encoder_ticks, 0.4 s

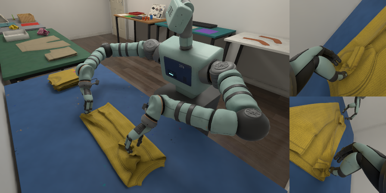R joints 74 70 -59 98 -94 50 116, 604 -190 58, 39 0 -92, 14 99 6, 23, tips 13 22 104, 18 57 105, 3 58 105. L joints 87 65 -75 123 68 -88 112, 549 148 53, 11 0 -99, -99 1 -11, 28, tips 13 -19 104, 18 -60 105, 3 -60 105. Torso joints 149. Base. Camera 778 483 582, -53 -63 -57, -76 65 0
2895,2850,1375,3166,977,2618,3363,23,13,22,104,18,57,105,3,58,105,3042,2790,1191,3445,2816,1042,3321,28,13,-19,104,18,-60,105,3,-60,105,149,0,0,2048

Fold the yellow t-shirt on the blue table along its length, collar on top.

2974,2768,1339,2977,1059,2814,3248,15,13,28,103,18,54,105,3,54,104,3093,2776,1181,3362,2967,1067,3228,28,13,-19,104,18,-60,105,3,-60,105,149,0,0,2048
